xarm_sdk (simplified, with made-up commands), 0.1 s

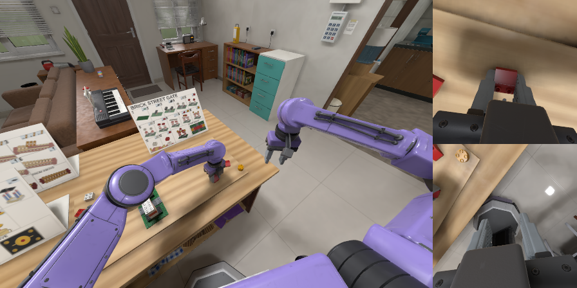R 414 -323 241, 0 0 -100, -34 -94 0, 45. L 525 -115 28, 0 0 -100, -42 91 0, 31. Base. Camera 129 -21 671, 69 -18 -70, -25 -97 0
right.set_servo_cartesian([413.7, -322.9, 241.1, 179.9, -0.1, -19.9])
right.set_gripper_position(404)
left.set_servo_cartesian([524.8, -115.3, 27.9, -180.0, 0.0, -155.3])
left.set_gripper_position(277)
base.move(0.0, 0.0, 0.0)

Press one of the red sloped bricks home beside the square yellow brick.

right.set_servo_cartesian([413.6, -322.9, 241.1, 179.9, -0.1, -19.9])
left.set_servo_cartesian([522.6, -93.3, 56.3, -180.0, 0.0, -147.7])
left.set_gripper_position(0)
